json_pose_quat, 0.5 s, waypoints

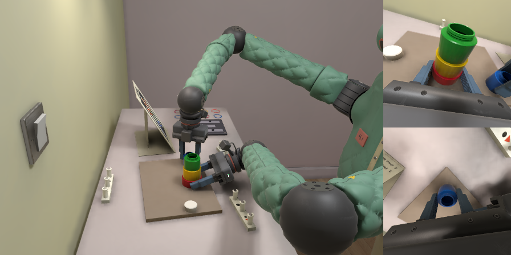R 718 -119 40, 0 0 -100, -91 41 0, 42. L 719 1 28, 93 5 -37, 5 -100 0, 61. Camera 814 861 597, -9 -91 -41, -100 9 2
{"right": {"position": [0.718, -0.119, 0.040], "rotation": [0.002, -0.544, 0.839, 0.001], "gripper": 0.042}, "left": {"position": [0.719, 0.001, 0.028], "rotation": [0.014, -0.828, -0.021, -0.559], "gripper": 0.061}}

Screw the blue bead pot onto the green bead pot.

{"right": {"position": [0.718, -0.119, 0.058], "rotation": [0.001, -0.658, 0.753, 0.002], "gripper": 0.037}, "left": {"position": [0.719, 0.001, 0.027], "rotation": [0.015, -0.829, -0.018, -0.559], "gripper": 0.056}}
